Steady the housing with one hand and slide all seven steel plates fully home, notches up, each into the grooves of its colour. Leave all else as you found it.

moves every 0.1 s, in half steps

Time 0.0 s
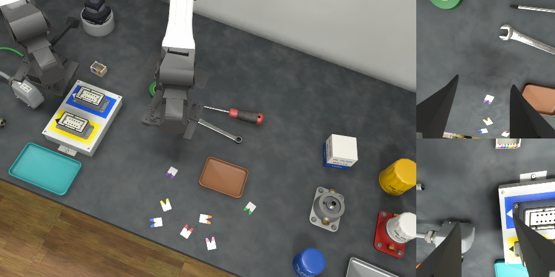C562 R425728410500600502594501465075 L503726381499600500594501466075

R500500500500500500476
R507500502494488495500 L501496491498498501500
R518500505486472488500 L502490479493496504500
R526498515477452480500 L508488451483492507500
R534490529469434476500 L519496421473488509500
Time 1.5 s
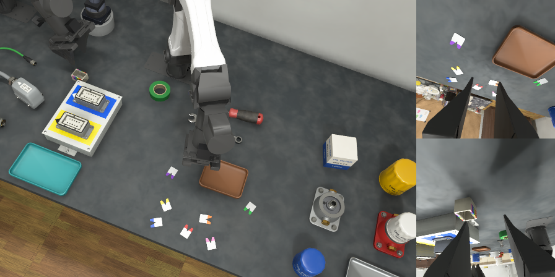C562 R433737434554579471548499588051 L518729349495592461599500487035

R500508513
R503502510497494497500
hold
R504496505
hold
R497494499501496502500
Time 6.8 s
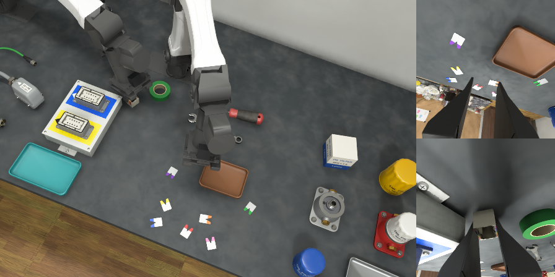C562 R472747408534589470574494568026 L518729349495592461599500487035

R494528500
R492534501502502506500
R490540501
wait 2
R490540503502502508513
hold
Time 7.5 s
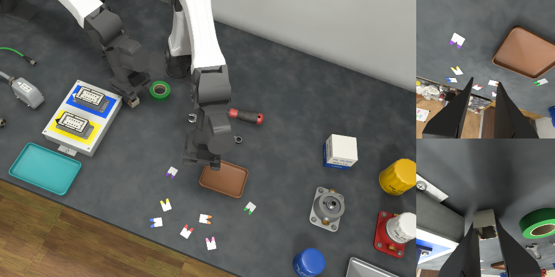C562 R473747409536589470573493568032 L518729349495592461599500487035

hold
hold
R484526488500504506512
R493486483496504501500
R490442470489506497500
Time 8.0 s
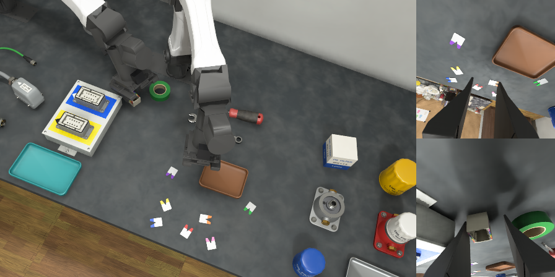C562 R474746410537589472572492568051 L518729349495592461599500487035

R495420477480506490500
R494416489474504483500
R486428502472504479500
R480448510474504479500
R478474516481504485500
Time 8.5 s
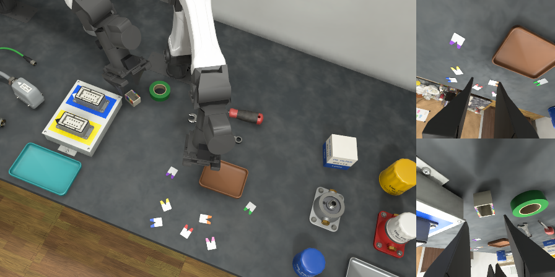C562 R471735410545579458574494567051 L518729349495592461599500487035

R482494516489502491500
R487512512
R492520509
R497508503498502501500
R502494499
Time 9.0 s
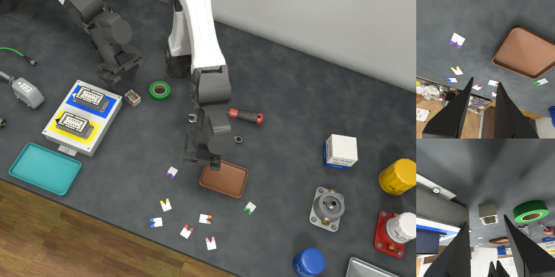C562 R468739413546577455574495567051 L518729349495592461599500487035

hold
hold
R512486498488498489495 L505490484496496499500
R520482496481496479500 L509480470493492498500
R514492498481498479500 L515482436484486495500
R506502498484500484496 L521496407475482493500
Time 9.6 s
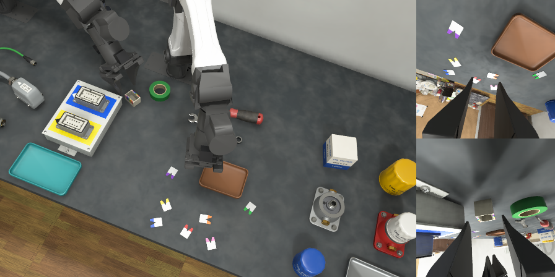C562 R470739412553568450573494569046 L519726344498590457600498491035

R502504499488500487500 L524512385469478495500
R503500501489500491500 L522522379467476496500
R502496499 L522526378465476496500
R502494499492500496500 L520530385466476498500
L517534402470480499500
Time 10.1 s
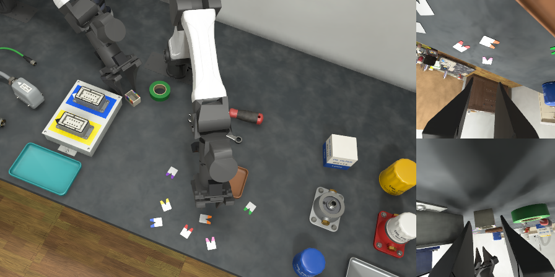C562 R471743412557563447572493569042 L525732317510575435599496511035

R500490500495500497500 L511538421477484501500
L504546448488490502500
L502556472496494501500
L501546485500496500500
L501534491
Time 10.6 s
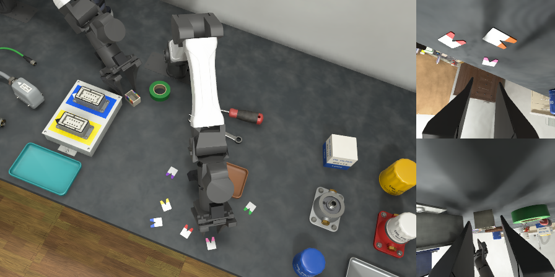C562 R471743412557563447572493569042 L526741306515568428598498518035

L499526496
hold
hold
hold
R497498497497500499497
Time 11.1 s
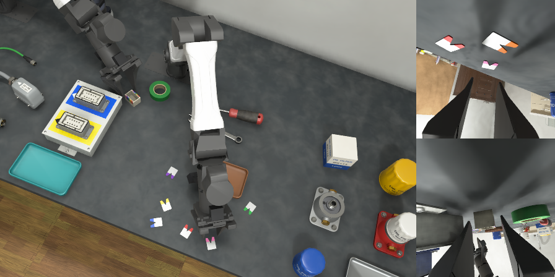C562 R471743412557563446572493569042 L526742306515568428598498518035

R494506495498500501500
R497506499
hold
hold
hold
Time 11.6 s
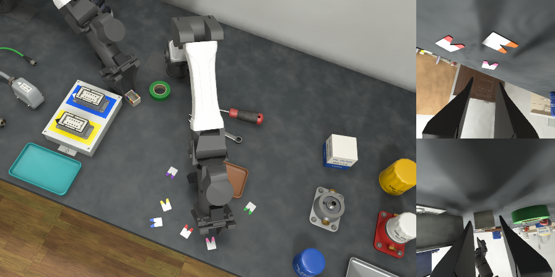C562 R471743412557562446572493569039 L526742306515568428598498518035

R496506499500500500461
hold
hold
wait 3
L504530501504498499500
L511544501503498497500
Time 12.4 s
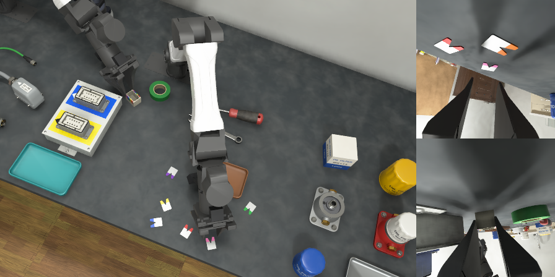C562 R471743412557562446572493569026 L527744306515569429598498519035

L507546502503500497500
L505538503
L505530503
L505528503
L505530503
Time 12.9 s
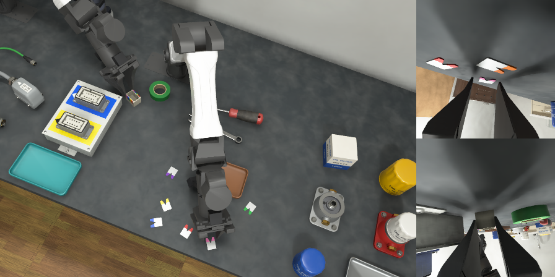C562 R471743412557562446572493569026 L528749305515569429598497518035

L505530503
L506532505
L506536506
L506536506506500498494
hold
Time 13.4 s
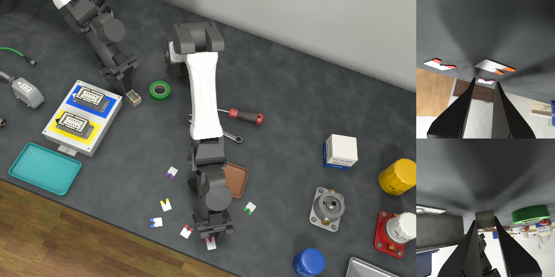C562 R471743412557562446572493569026 L528749305516568428598497518029

L504536507506498500494
hold
L502536508506500500494
hold
hold
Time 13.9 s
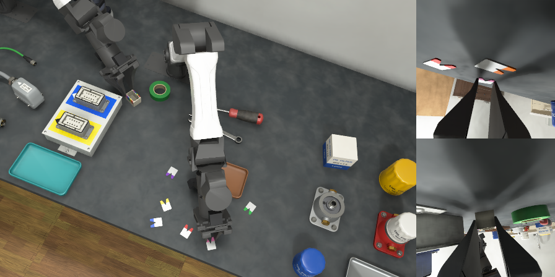C562 R471743412557562446572493569026 L528749305516568428598497519021

hold
R500504500 L499496509507500502494
R503502501500500500500 L490460516508500506500
R501502497 L474436544515500514500
L455420569517502522500
L439420599523502526500
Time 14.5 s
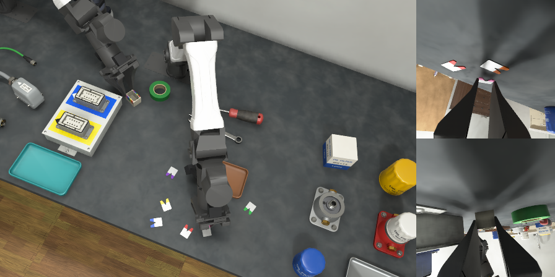C562 R471743412557562446572493569026 L523745314509578439598503518021

L429434621528500529500
L425458639533498531500
L423476648539498532500
L423480653544496534500
L422478649546494534500
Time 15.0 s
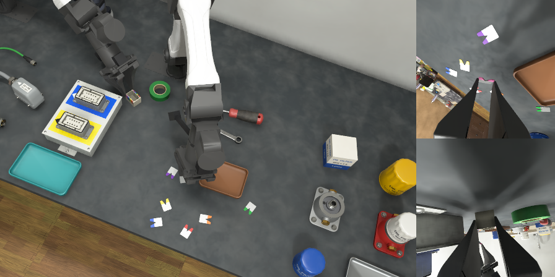C562 R471743412557562446572493569026 L507734346489593464595521524021

L421476647548490533500
L420474645550488532500
L417476642557484534500
L416480638563480534500
L415486634575476531500
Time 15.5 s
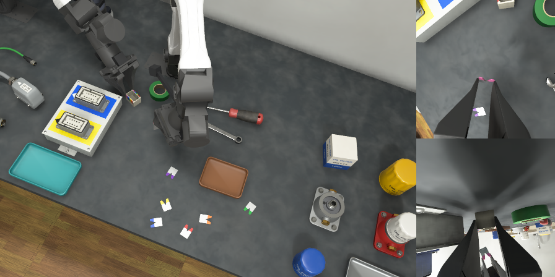C562 R471743412557562446572493569026 L488730381464593506583529547021

L419490627582476526500
L430500615582480520500
L447514599571486513500
L464526570548492506500
L475532548528496504500
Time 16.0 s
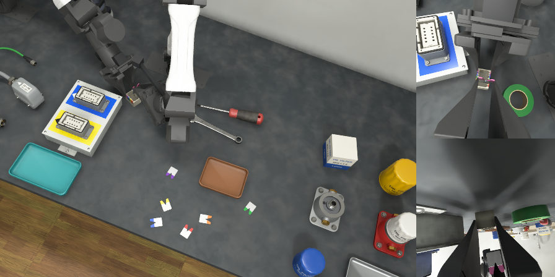C562 R471743412557562446572493569026 L473732406449571548572506569021

L486530528513498502500
L491522518509498501500
L494512508
hold
hold
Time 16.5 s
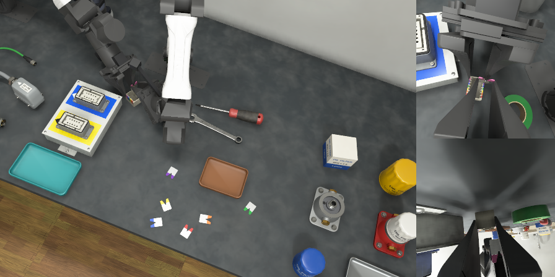C562 R471743412557562446572493569026 L472736410448568552572502569021

L486510488500500500500
L477516480497500499500
L481518485500500500500
L489514499
L494510502
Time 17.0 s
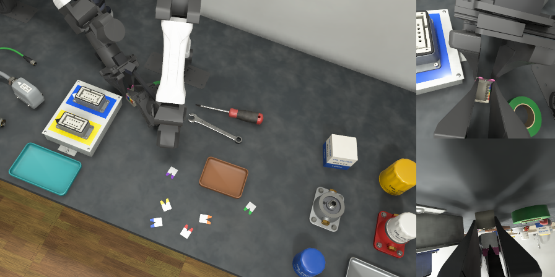C562 R471743412557562446572493569026 L469739409449568553573501569021

R502502499 L495508504503500501500
hold
hold
hold
L494504502501498502500
L494506502
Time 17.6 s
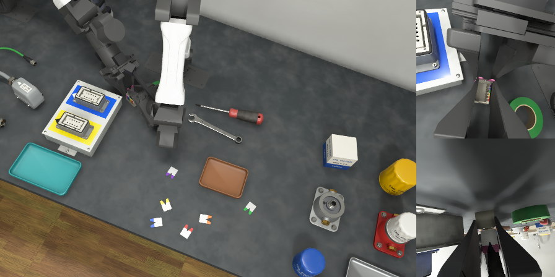C562 R471743412557562446572493569026 L469740409449568553573501569021

L494508502503498501500
L494508502
L495508504
L497508503
L496510501
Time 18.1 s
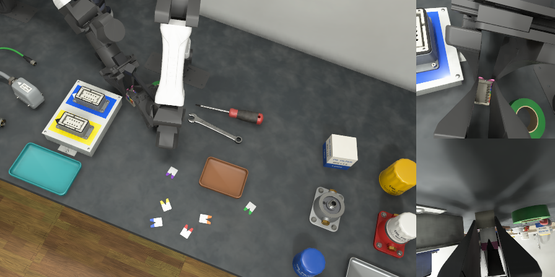C562 R471743412557562446572493569026 L469741409449568553572501569021

L497510503
L499510503
hold
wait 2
L501508502499500498500
L504514501496502495500
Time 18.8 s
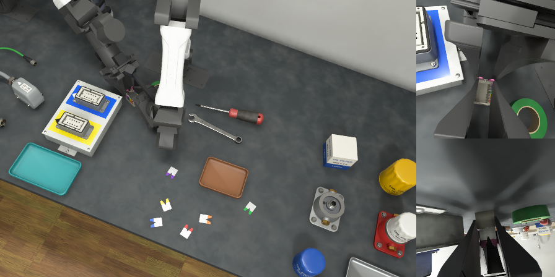C562 R471743412557562446572493569026 L469741409448568553572501569021

L503518501
L503522501
L501526502499502496500
L501526502
hold
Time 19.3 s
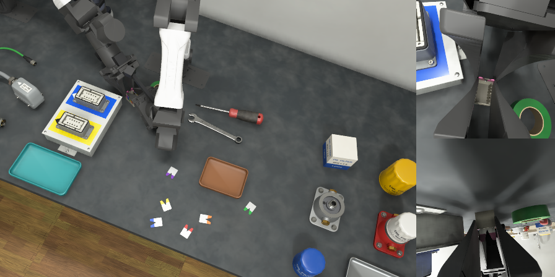C562 R471743412557562446572493569026 L468744409449568553573501569021

L503514501
hold
hold
L503510501501500496510
L503510501501500496508
hold
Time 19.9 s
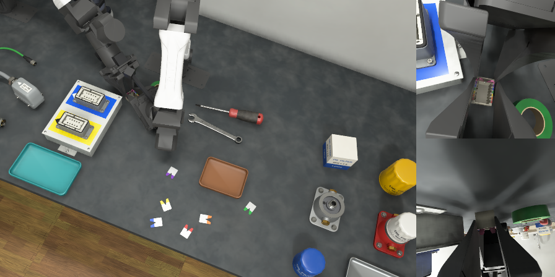C562 R471743412557562446572493569026 L468744409449568553572501569030

L503512501499502498500
L507502496499502496500
L517482486496504495500
L530474461492504488500
L541482430484498478500
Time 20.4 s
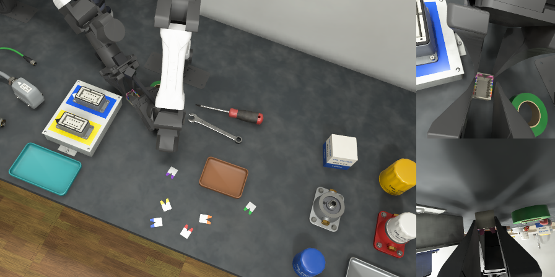C562 R471743412557562446572493569026 L471742406452570553573499568029

L549498403475494468500
L555510384468490460500
L559516374465488457514
L562516373466484458500
L565512374466480458500
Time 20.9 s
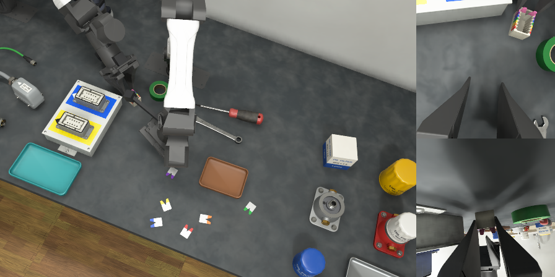C562 R471743412557562446572493569026 L484744379475593528567496574043

L568508378464478459500
L563504388466478465500
L558502398470480472500
L546508420479484479500
L535520447488488487500
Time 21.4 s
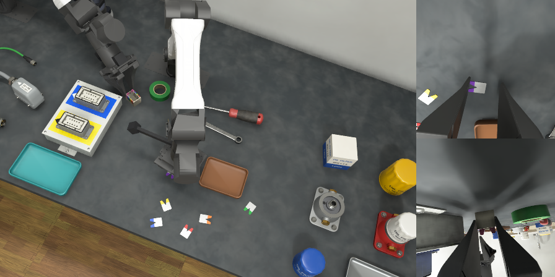C562 R471743412557562446572493569026 L497744355498600501554500584043

L526528471495492491500
L517528488499498496500
L511522494501500497500
L508516499
hold
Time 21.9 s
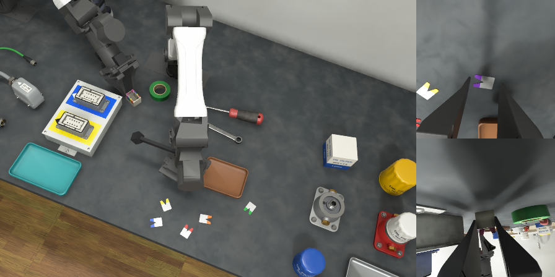C562 R471743412557562446572493569026 L500748352501600499552500585043

hold
L504518499501496497500
L503524497501494497500
L504526499
L504524501
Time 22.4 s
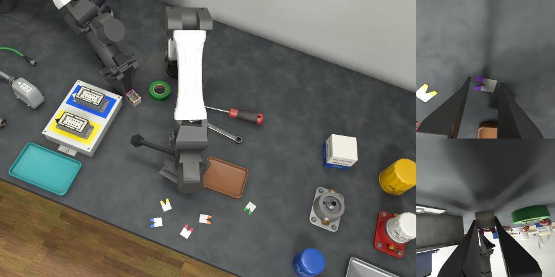C562 R471743412557562446572493569026 L500751351501600499550500586043

L503524503501498497500
L503524503
L503524503
L503526503501498497494
L506526505
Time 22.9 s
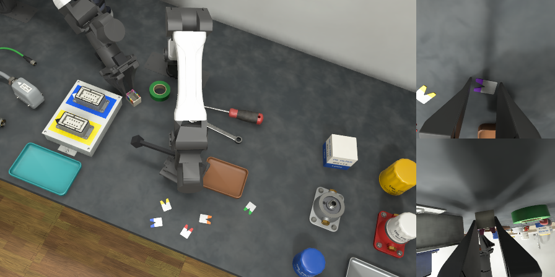C562 R471743412557562446572493569026 L500751351502600498550501587037

L501528504503498497494
hold
L503526503502498499494
hold
L503528503503500497494
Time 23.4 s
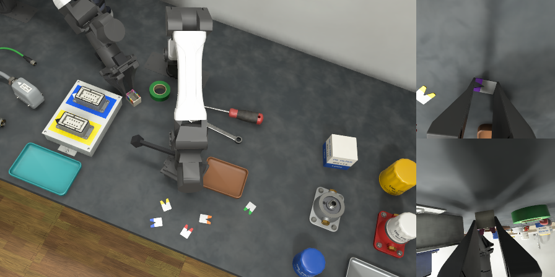C562 R471743412557562446572493569026 L500751351501600498550501586029

L503528503
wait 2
L505492503501508497500
L505460503499520496500
L507452502499542496500
L505456496495562497500
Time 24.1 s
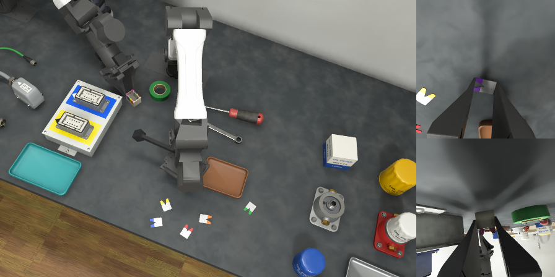C562 R471743412557562446572493569026 L500748353501600501562499579029

L505468494495580497500
L505482496497588497500
L507492496499592498500
L508500493501586497500
L506510487501578497500
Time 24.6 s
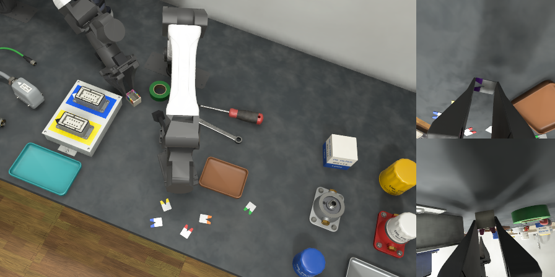C562 R471743412557562446572493569026 L501744352501600496598500519029

L502518487501566497500
L500530494501548497500
L500536500502530499500
L499538504504516499500
L499534504
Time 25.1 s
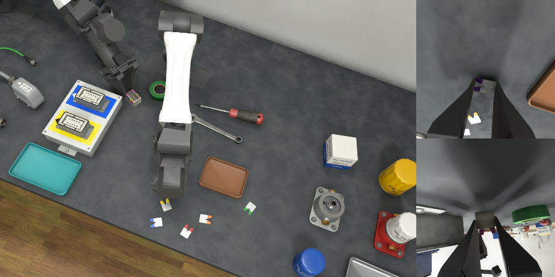C562 R471743412557562446572493569026 L502749351501600497599499483029

L497528505
L499522504
L499520503
L499520503
hold
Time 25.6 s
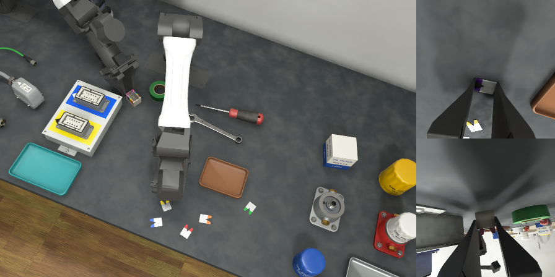C562 R471743412557562446572493569026 L502751351501600497598499483029

hold
L499516504504502499514
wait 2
L493518504
L493512504503500501500
L493482504501492497500
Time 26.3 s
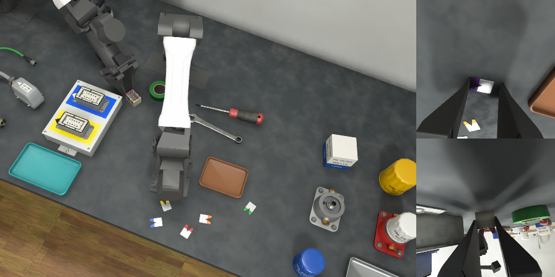C562 R471743412557562446572493569026 L503751351503600497599497483043

L492450507499476492500
L488430508496454480500
L487424506488436470500
L484434503478422463500
L484448503470414457494
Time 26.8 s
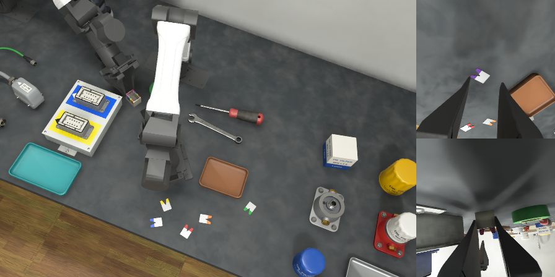C562 R471743412557562446572493569026 L499740354525597499591477533043

L487466504463412455500
L492482501456418455500
L496496493447422458500
L498504486440430463500
L501508483440444469500
